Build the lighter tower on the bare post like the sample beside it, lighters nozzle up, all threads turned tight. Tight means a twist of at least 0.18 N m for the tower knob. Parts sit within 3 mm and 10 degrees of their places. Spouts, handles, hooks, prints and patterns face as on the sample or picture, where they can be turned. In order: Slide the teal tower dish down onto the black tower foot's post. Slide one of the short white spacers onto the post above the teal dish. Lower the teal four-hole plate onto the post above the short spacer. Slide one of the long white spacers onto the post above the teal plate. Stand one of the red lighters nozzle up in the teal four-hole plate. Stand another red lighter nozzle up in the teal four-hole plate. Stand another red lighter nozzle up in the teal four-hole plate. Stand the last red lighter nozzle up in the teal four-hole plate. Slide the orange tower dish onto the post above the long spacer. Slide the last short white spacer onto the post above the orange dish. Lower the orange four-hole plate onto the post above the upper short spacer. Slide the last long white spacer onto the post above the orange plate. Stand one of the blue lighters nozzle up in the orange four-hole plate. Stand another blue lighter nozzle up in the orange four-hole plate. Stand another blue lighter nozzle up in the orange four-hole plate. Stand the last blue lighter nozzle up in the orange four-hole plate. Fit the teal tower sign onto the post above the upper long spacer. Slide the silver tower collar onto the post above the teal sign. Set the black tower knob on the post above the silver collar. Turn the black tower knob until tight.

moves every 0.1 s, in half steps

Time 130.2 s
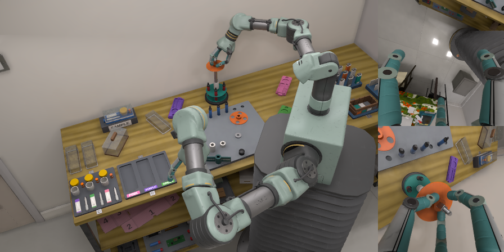C547 R514799631449584482421464550028t500487647i519511646m473516646e606742608 L491741422501600500536500593142t500582647i571459647m429459647e503708358

R500602496
R500600496
R502588496
R502570498e478522496
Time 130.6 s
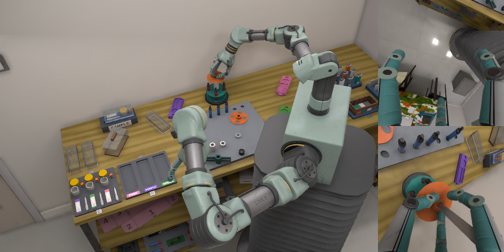C547 R514817631449584482421464550028t500487647i519511646m473516646e603749607 L490741423501600500536500593142t500582647i571459647m429459647e503708358

R502548498e482516497
R502532498
hold
R502504498
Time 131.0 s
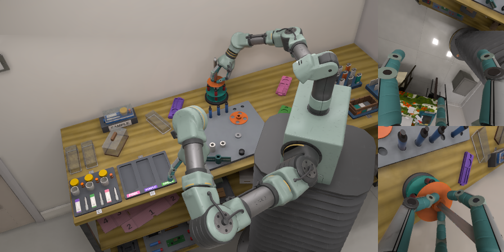C547 R514823631449584482421463550028t500487647i519511646m473516646e601751607 L491741422501600500536500593142t500582647i571459647m429459647e503708358

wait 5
R500498498
hold
hold
hold
Rt500501500m489506500
Rt500502500
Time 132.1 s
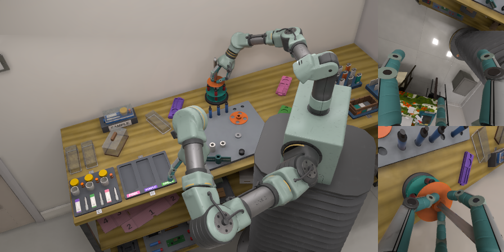C547 R514823631449584482421463550029t500488647i519511646m472517646e601751607 L491741422501600500536500593142t500582647i571459647m429459647e503708358

Rm489506500
Rt500502499m488506499
Rm488505500
Rt500502498m490503500
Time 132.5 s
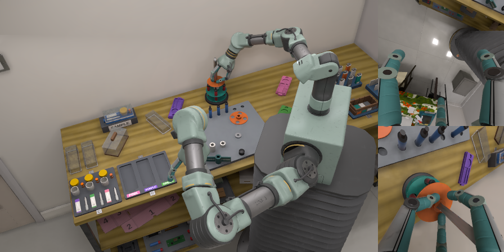C547 R514823631449584482421463550037t500489647i519511646m461525645e601751607 L491741422501600500536500593142t500582647i571459647m429459647e503708358

hold
hold
hold
hold
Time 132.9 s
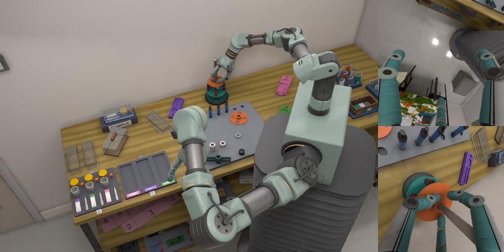C547 R514823631449584482421463550040t500489646i519511646m456526646e601751607 L491741422501600500536500593142t500582647i571459647m429459647e503708358

R516476501
R532452502
R548426501t500498501
R553424488500498500500t500498502
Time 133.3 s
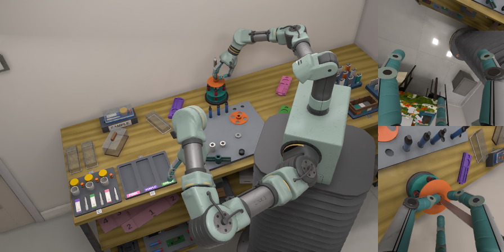C547 R518816632449584482422463550041t500490645i519511646m454526646e607748607 L490741423501600500536500593142t500582647i571459647m429459647e503708358

R543454455502494500500
R526496418502488498500
R510530390502484498500
R505542380500482498500t500500499
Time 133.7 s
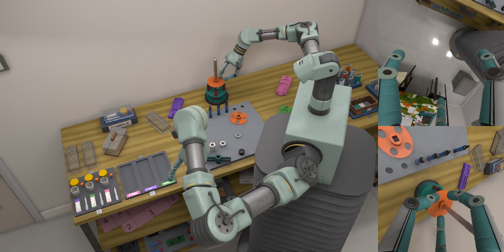C547 R524813620451585481419463545042t500488647i519511646m454526646e617745607 L491741422501600500536500593142t500582647i571459647m429459647e503708358

R505544374500482500500
R505538370502484500500
R508530368502484502500
R506524368502484502500
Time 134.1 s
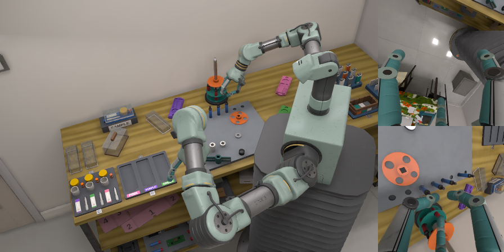C547 R525821597453585477414463536042t500488646i519511646m454526646e619746607 L490741422501600500536500593142t500582647i571459647m429459647e503708358

R506524368500484502500e482506503
R504524368500484500500
R503522370500484500500
R503522370502482500500
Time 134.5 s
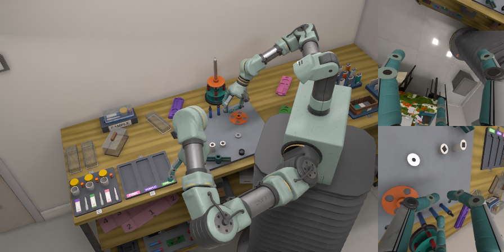C547 R526826573455585472411462527042t500488646i519511646m454526646e615748607 L491741422501600500536500593142t500582647i571459647m429459647e503708358

R505522370502484502500
R507522376502484502500
R506516396500488502500
R504510424500490502500
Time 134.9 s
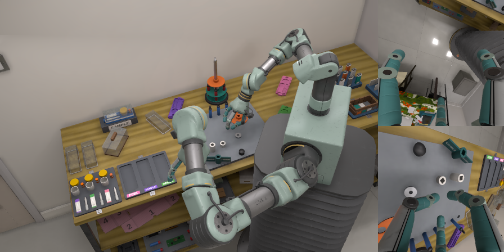C547 R527830551457585469410461518042t500488646i519511646m454526646e606754607 L490741422501600500536500593142t500582647i571459647m429459647e503708358

R501504458
R501502482
hold
hold
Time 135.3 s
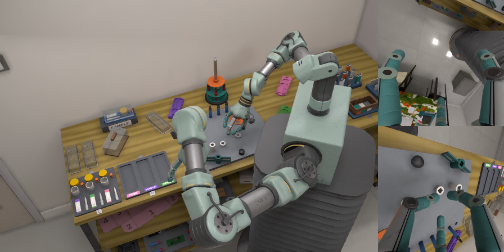C547 R527831546458585468409461516042t500488646i519511646m454526646e603757606 L490741422501600500536500593142t500582647i571459647m429459647e503708358

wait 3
R502498500
hold
hold
R493520491
R481542485
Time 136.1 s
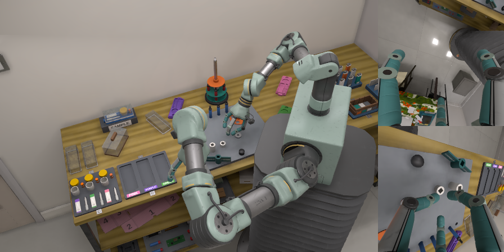C547 R526833545458585468409460516042t500488646i519511646m454526646e603757606 L491741422501600500536500593142t500582647i571459647m429459647e503708358

R472560476500498498500
R470562476
R476552478
R481538485
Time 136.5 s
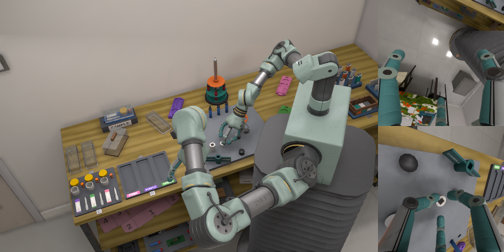C547 R521844541459585468409462515042t500488646i519511646m454526646e594765603 L490742422501600500536500593142t500582647i571459647m429459647e503708358

R487526491
R488522493
hold
hold
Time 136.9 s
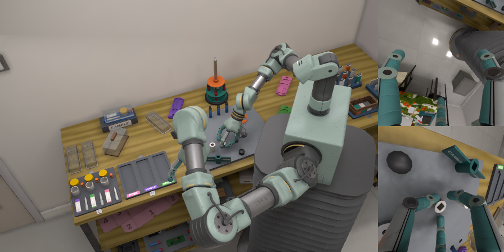C547 R518848540459585468409461515042t500488646i519511646m454526646e591769602 L491741422501600500536500593142t500582647i571459647m429459647e503708358

hold
hold
Rm509496501
Rm512494501
Rm512494501
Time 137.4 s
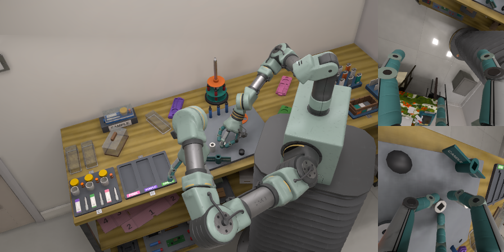C547 R518848540459585468409461515036t500488646i519511646m462522647e591769602 L490741422501600500536500593142t500582647i571459647m429459647e503708358

Rm512493500
hold
hold
hold
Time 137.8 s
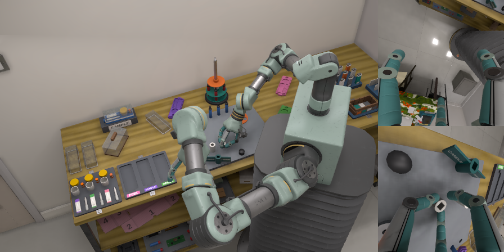C547 R518848540459585468409461515029t500488646i519511646m471517647e591769602 L490741422501600500536500593142t500582647i571459647m429459647e503708358

Rt500501501m504498500
Rm505497499
Rt500502501m506496499
Rt500503500m506495498
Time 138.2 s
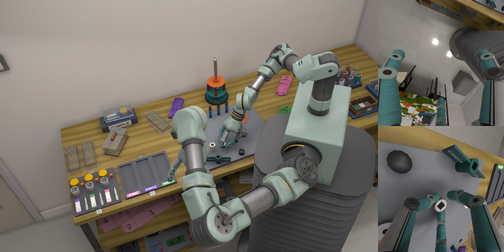C547 R518848540459585468409461515028t500488648i519511646m472517647e591769602 L490741422501600500536500593142t500582647i571459647m429459647e503708358

Rt500503499
Rt500503497m505495497
R502496498
R502478498
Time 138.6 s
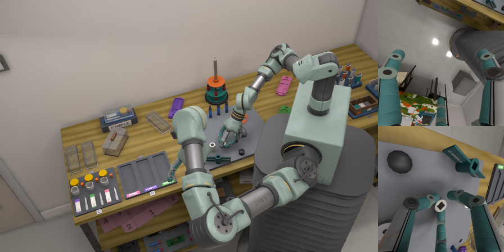C547 R519847540459585468409461515028t500488647i519511646m473516646e591769602 L490741422501600500536500593142t500582647i571459647m429459647e503708358

R502454500
R501428514500502502500e507452515
R500414530500504500500
R498406552500506500500
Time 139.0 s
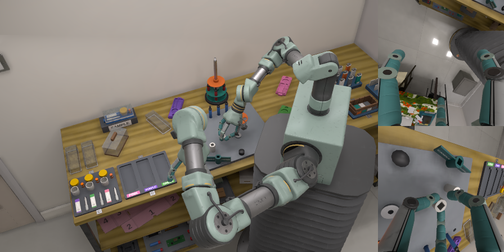C547 R518835544458585468409461516028t500488646i519511646m472516646e593761604 L490741422501600500536500593142t500582647i571459647m429459647e503708358

R499404570500508500500
R500404582500508500500
R500404586500508500500
R497408590500508500500
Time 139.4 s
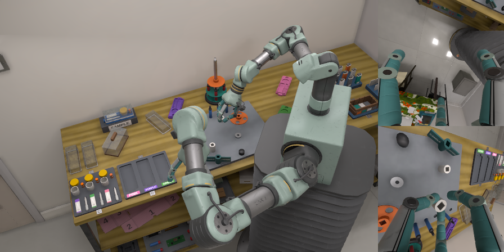C547 R518818559456585471410461521028t500488646i519511646m472516646e602749607 L491741422501600500536500593142t500582647i571459647m429459647e503708358

R497412594500510500500
R497420598500510500500
R497426600500510500500
R498432606500510500500
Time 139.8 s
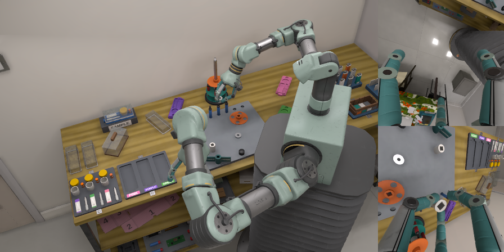C547 R517804577455585473412461526028t500488646i519511646m472516646e611743608 L490741422501600500536500593142t500582647i571459647m429459647e503708358

R498436608500510500500
R498440612500510500500
R496442612500508500500
R498444612500510500500
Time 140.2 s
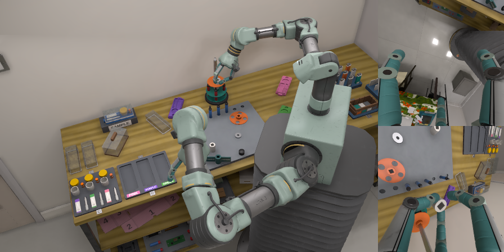C547 R516793598453585476413461531028t500488646i519511646m472516646e614740608 L491741422501600500536500593142t500582647i571459647m429459647e503708358

R498442612500510500500
R498442612502510500500
R498442612502508500500
R496446606502508500500
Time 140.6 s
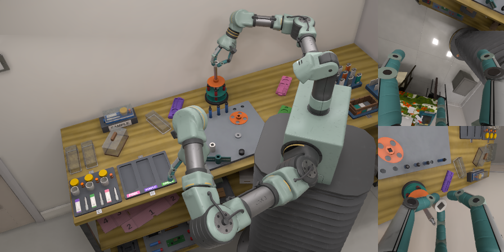C547 R515783619452585478415461536028t500488646i519511646m472516646e611738608 L491741422501600500536500593142t500582647i571459647m429459647e503708358

R497454596500508500500e454482499
R499478570500508500500e462484499
R501502544e476494498
R503512518
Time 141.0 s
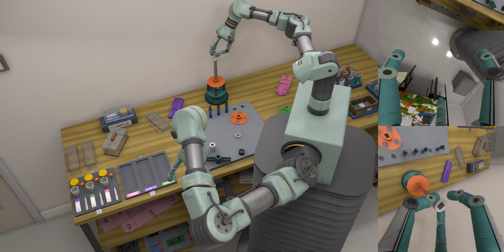C547 R514780631451585480417461540028t500488646i519511646m472516646e605736608 L490742422501600500536500593142t500582647i571459647m429459647e503708358

hold
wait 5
R500496496
hold
hold
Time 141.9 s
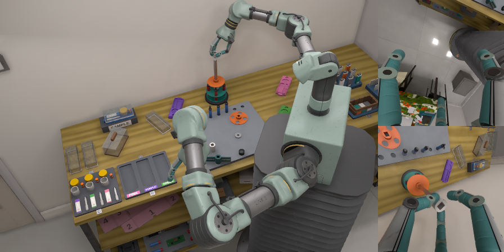C547 R514781632451585480417461540028t500488646i519511646m472516646e604736608 L491741422501600500536500593142t500582647i571459647m429459647e503708358

R502502496494494502500
R504510496488488501500
R504518498488488499500
R502522500
